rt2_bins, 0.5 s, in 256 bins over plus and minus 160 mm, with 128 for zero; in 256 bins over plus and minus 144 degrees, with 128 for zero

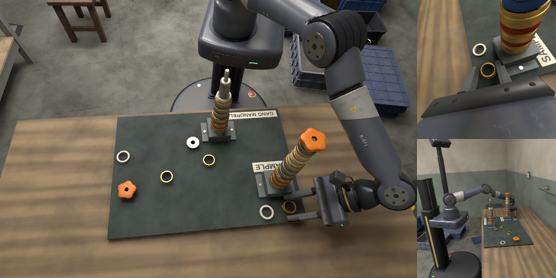R 626 237 27, 16 -75 -64, -98 -21 0, 41. Base. Camera 820 31 674, -47 -5 -88, -18 98 4

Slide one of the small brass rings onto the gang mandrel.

0 127 128 128 128 128 128 200 128 128 128
